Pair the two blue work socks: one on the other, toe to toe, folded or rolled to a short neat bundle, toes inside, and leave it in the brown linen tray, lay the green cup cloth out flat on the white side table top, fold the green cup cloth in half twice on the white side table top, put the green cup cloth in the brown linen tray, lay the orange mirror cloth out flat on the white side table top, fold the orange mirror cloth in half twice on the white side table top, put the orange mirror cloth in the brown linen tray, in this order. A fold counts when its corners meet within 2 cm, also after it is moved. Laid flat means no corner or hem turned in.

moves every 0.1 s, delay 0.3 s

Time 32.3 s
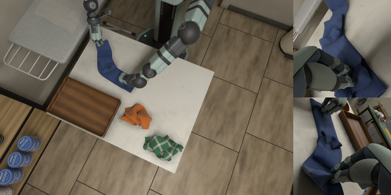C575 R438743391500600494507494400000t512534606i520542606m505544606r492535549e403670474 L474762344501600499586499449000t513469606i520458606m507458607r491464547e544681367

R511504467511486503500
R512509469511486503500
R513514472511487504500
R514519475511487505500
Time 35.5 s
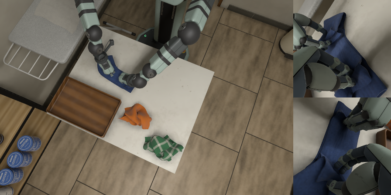C575 R450756360483594529548534419025t513521604i520558605m505558605r492533555e430668423 L474762344501600499586499449000t513469606i520458606m507458607r491464547e544680367

R491470523494509497500 L495484505501500502500
R487480530492513496500 L494482506501500503500
R486489533491515496500 L494483506502500503500
R486494535490516496500 L494483504502500503500
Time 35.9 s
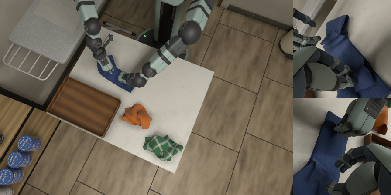C575 R448744364486596526543529415028t513519604i520559605m505560605r492533555e425661432 L472758344499600500586501449000t513469606i520458606m507458607r491464547e545678367

R487494534490516497500 L493483504502500503500
R488494535490515498500 L493483506
R488494537490515498500 L491483508500501502500
R489495540491513499500 L483483514495502500500e489492506
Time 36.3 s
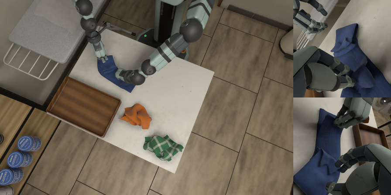C575 R442740377496599514523514404028t513519604i520559605m505560605r492533555e411661451 L469751346495600503586506449000t513469606i520458606m507458607r491464547e546675368

R492496541493510500500 L475485521491503497500
R496498537496505500500 L470491525487504495500
R499499531 L469497526484505493500
R500500523 L473505525483505493500
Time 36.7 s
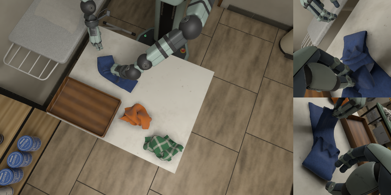C575 R438738393500600501505501400028t513519604i520559605m505560605r492533555e404666473 L462744351496600497584502446000t513469606i520458606m507458607r491464547e542670370

R500499518 L477510523484506493500
R501499514 L481516522484506493500
R502499512 L483519521485506494500
R501499508 L487520517489505496500
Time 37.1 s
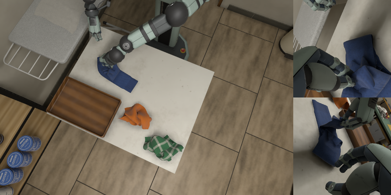C575 R437738403500600500504500400028t513519604i520559605m505560605r492533555e403671485 L450746361505596474579480442000t513469606i520458605m507458607r491464547e526666381

R501499505 L492518511493503498500
L496515506
L498514504e495517500
L500509503
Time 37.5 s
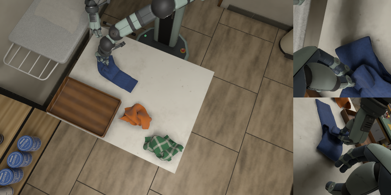C575 R437738407500600500504500400028t513519604i520559605m505560605r492533555e403673489 L444753367509590458573466441000t513469606i520458605m507458607r491464547e516668390

hold
hold
hold
L503498499
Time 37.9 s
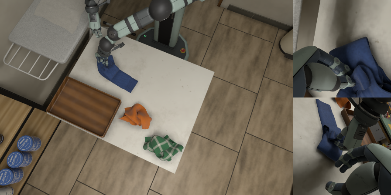C575 R437738407500600500504500400028t513519604i520559605m505560605r492533555e403672489 L443758368509590458573465441000t513469606i520458605m507458607r491464547e515672390

L504498498t500483494i499505498m498507495r500500501
L504498498t500495497i500496500m499497497r500501504
L504498499t499506498i500491499m499488498r500502506
L504498499t499509498i500486500m499487499r500501505
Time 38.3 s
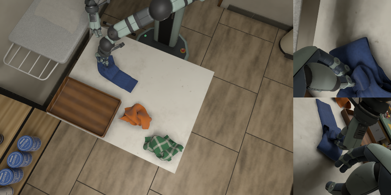C575 R437738407500600500504500400028t513519604i520559605m505560605r492533555e403672489 L443757368509590458573465442000t513469606i520458605m507458607r491464547e516672390

L504498499t499510499i499488500m498489500r500501505
L503498499t500505500i500494500m499495500
Li500499500m499499500
L502499500i500501500
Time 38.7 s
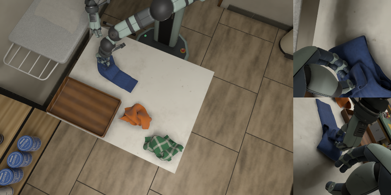C575 R437738407500600500504500400028t513519604i520559605m505560605r492533555e403672489 L444757367509590458573465441018t513476604i520445605m506445605r491466554e516671389

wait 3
L497496506t500504500i500496500m500496500
L494491509t500505500i500495500m500495500
L496480507
L502471500501500500500
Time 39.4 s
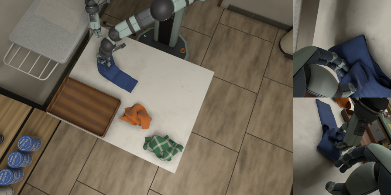C575 R437738407500600500504500400028t513519604i520559605m505560605r492533555e403672489 L444757367509590458573465442021t513477604i520444605m505444605r491466556e516671389

R502499501 L516475488505497501500
L529486478509495503500
L538497470513494504500
L541504468514494504500
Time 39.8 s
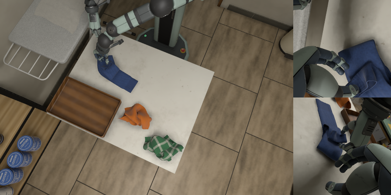C575 R437738407500600500504500400028t513519604i520559605m505560605r492533555e403672489 L443748368509591459573466441030t513482604i520439605m505439605r491466556e519665389

L541508468514494504500
L540508469514494504500
L539508471513494504500
L536507472512495504500
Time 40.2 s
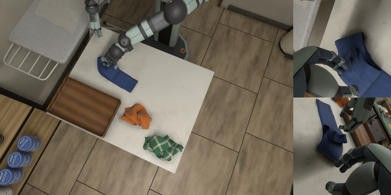C575 R437738407500600500504500400028t513519604i520559605m505560605r492533555e403672489 L458748356507597476580481443030t513482604i520439605m505439605r491466556e534666375

L529506477510496504500
L521504485507498503500
L511502494503499501500
L504500499
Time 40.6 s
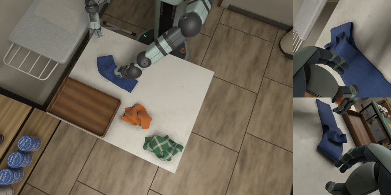C575 R437738407500600500504500400028t513519604i520559605m505560605r492533555e403673489 L473751345502600495585496447030t513482604i520439605m505439605r491466556e547673367

hold
hold
L501507500
L501515500
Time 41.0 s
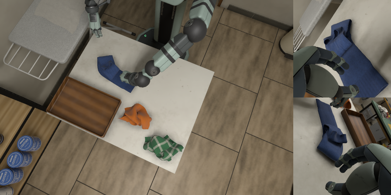C575 R437738407500600500504500400028t513519604i520559605m505560605r492533555e403673489 L477752342501600500586499449031t513482604i520439605m505439605r491466556e549674367

L501517501
L501514501
L501512501
L502511502
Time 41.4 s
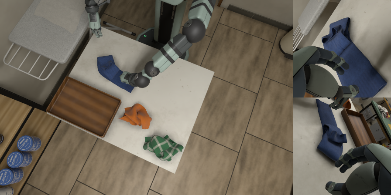C575 R437738407500600500504500400028t513519604i520559605m505560605r492533555e403673489 L477756342501600500586499449031t513482604i520439605m505439605r491466556e547677366

L502509501
L502509500
L501506500
L501501501
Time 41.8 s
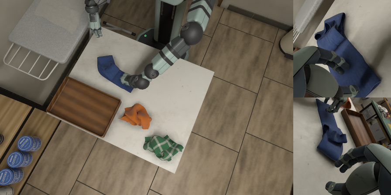C575 R437738407500600500504500400028t513519604i520559605m505560605r492533555e403673489 L477762342501600499586499449031t513482604i520439605m505439605r491466556e547680366

hold
Li500499500
Lt500498500i500501500m500501500
L501501501t500495500i500504500m500504500
